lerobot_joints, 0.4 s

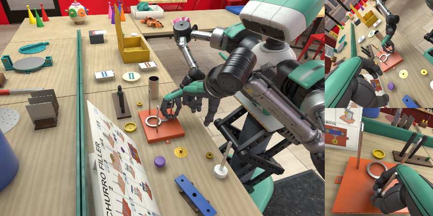R joints 101 54 -109 139 34 -76 123, 448 -86 52, 11 31 -94, 94 -34 -1, 14, tips 17 32 124, 23 57 124, 6 65 125, -10 40 63, -21 39 57. L joints 98 57 -54 93 119 -99 -42, 484 218 317, 0 0 -100, -3 100 0, 45, tips 15 -17 124, 23 -77 125, 6 -77 125, -10 -40 66, -21 -39 59. Torso joints 204. Base. Camera 736 606 690, -26 -74 -62, -95 30 4
{"right_j1.pos": 100.9, "right_j2.pos": 54.2, "right_j3.pos": -108.8, "right_j4.pos": 138.6, "right_j5.pos": 33.6, "right_j6.pos": -75.6, "right_j7.pos": 122.9, "right_grip.pos": 15, "right_thumb_x.pos": 17.5, "right_thumb_y.pos": 31.7, "right_thumb_z.pos": 123.6, "right_index_x.pos": 23.2, "right_index_y.pos": 57.2, "right_index_z.pos": 124.2, "right_middle_x.pos": 5.9, "right_middle_y.pos": 65.3, "right_middle_z.pos": 125.3, "right_ring_x.pos": -9.5, "right_ring_y.pos": 39.9, "right_ring_z.pos": 62.8, "right_little_x.pos": -20.9, "right_little_y.pos": 39.4, "right_little_z.pos": 56.8, "left_j1.pos": 98.2, "left_j2.pos": 57.3, "left_j3.pos": -53.5, "left_j4.pos": 93.0, "left_j5.pos": 119.3, "left_j6.pos": -98.9, "left_j7.pos": -42.0, "left_grip.pos": 46, "left_thumb_x.pos": 15.1, "left_thumb_y.pos": -17.1, "left_thumb_z.pos": 124.2, "left_index_x.pos": 23.5, "left_index_y.pos": -76.8, "left_index_z.pos": 125.1, "left_middle_x.pos": 6.3, "left_middle_y.pos": -76.7, "left_middle_z.pos": 125.1, "left_ring_x.pos": -9.7, "left_ring_y.pos": -39.9, "left_ring_z.pos": 66.4, "left_little_x.pos": -20.9, "left_little_y.pos": -39.5, "left_little_z.pos": 59.3, "t1.pos": 203.9, "forward.pos": 0.0, "left.pos": 0.0, "turn_left.pos": 0.0}

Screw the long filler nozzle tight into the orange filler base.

{"right_j1.pos": 98.0, "right_j2.pos": 45.2, "right_j3.pos": -105.8, "right_j4.pos": 136.2, "right_j5.pos": 36.6, "right_j6.pos": -93.0, "right_j7.pos": 140.3, "right_grip.pos": 0, "right_thumb_x.pos": 16.4, "right_thumb_y.pos": 55.6, "right_thumb_z.pos": 114.4, "right_index_x.pos": 22.0, "right_index_y.pos": 47.1, "right_index_z.pos": 121.0, "right_middle_x.pos": 5.9, "right_middle_y.pos": 49.8, "right_middle_z.pos": 118.8, "right_ring_x.pos": -9.5, "right_ring_y.pos": 40.0, "right_ring_z.pos": 58.8, "right_little_x.pos": -20.6, "right_little_y.pos": 39.4, "right_little_z.pos": 53.2, "left_j1.pos": 98.1, "left_j2.pos": 57.3, "left_j3.pos": -53.6, "left_j4.pos": 93.4, "left_j5.pos": 119.3, "left_j6.pos": -98.7, "left_j7.pos": -41.8, "left_grip.pos": 47, "left_thumb_x.pos": 15.3, "left_thumb_y.pos": -16.4, "left_thumb_z.pos": 124.0, "left_index_x.pos": 23.3, "left_index_y.pos": -76.7, "left_index_z.pos": 124.9, "left_middle_x.pos": 6.0, "left_middle_y.pos": -77.2, "left_middle_z.pos": 124.8, "left_ring_x.pos": -9.8, "left_ring_y.pos": -39.9, "left_ring_z.pos": 66.5, "left_little_x.pos": -20.7, "left_little_y.pos": -39.5, "left_little_z.pos": 59.3, "t1.pos": 205.1, "forward.pos": 0.1, "left.pos": 0.1, "turn_left.pos": 0.0}
